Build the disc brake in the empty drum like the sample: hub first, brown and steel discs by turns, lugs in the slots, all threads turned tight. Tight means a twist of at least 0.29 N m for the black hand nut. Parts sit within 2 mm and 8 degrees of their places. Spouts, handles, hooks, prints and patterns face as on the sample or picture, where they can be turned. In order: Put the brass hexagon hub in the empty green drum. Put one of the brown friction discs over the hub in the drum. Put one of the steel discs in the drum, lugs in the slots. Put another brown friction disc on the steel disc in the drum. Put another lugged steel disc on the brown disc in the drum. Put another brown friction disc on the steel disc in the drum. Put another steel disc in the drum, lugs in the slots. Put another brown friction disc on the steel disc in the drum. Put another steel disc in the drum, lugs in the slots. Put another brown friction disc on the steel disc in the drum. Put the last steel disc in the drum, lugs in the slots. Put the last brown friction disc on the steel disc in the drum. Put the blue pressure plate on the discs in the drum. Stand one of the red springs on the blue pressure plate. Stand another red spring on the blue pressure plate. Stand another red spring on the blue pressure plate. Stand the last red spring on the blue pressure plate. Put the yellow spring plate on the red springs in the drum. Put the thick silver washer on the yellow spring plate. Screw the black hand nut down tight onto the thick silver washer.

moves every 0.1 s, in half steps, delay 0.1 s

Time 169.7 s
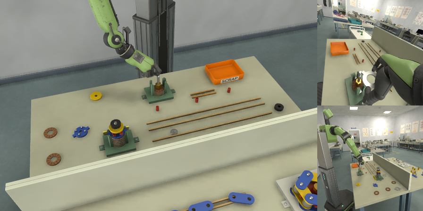C546 R488700489516595528586500449032t515515610i516578608m507545564r490542557e442591513

R512500497498502498500
R523502494496504496500
R527502493496504496500
R522500494496504496500
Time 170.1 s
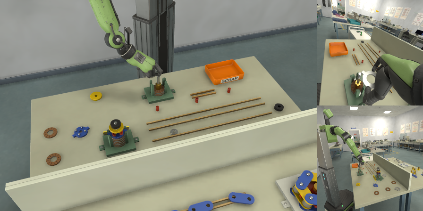C546 R490700488518595526586498448032t515515610i516578608m507545564r490542557e441593514

R514500495
hold
hold
hold
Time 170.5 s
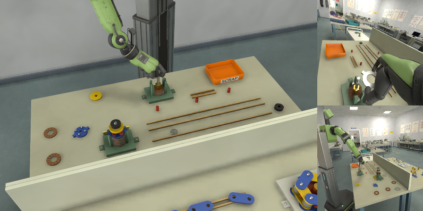C546 R493701487520595524585496447032t515515610i516578608m507545564r490542557e442594515

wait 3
R510504519502502500500
R518508536502504500500
R520512544504510500500
R518518538504518500500
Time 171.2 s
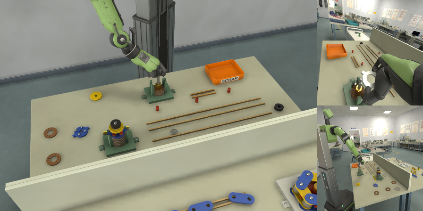C546 R495701490520595525584496446032t515515610i516578608m507545564r490542557e441595516

R512522523506526497500
R505526508508532497500
R500526500512536497500
R500528498512536497500
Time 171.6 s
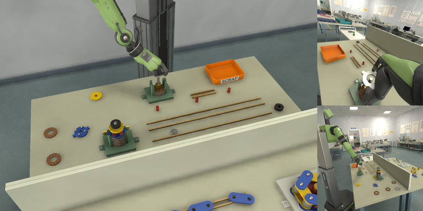C546 R498706495525594525574498432032t515515610i516578608m507545564r490542557e439601524

R500532500506530497500
R500538500498520500500
R500536502492512503500
R502530502490504505500
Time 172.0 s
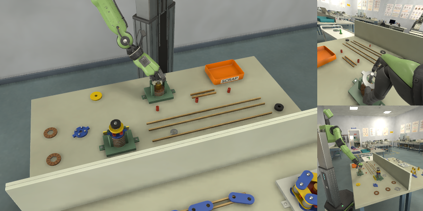C546 R498712495532592522557500418032t515515610i516578608m507545564r490542557e439609532

R502522502491500507500
R500518500492500505500
R500516500494500505500
R500514502494500505500
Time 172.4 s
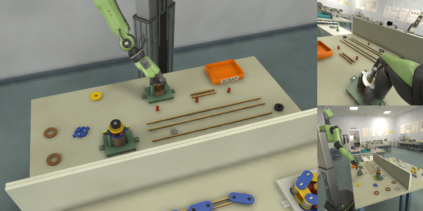C546 R498717495529594516556497417032t515515610i516578608m507545564r490542557e441614537

R502508502
hold
hold
hold
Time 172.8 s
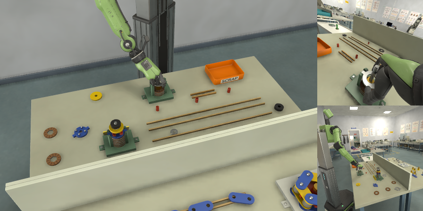C546 R498719495527595514556496417031t515515609i516579608m507545564r490542557e442616538

R500498500500500498500t500502500i500498500
R500494500502500498500t501500500i500499500
R500492500t499499502i499502502
R500492500502500500500t500498503i500504505m500500501r500500501
R500494500502500498500t499497503i499504505m500499505r500499505
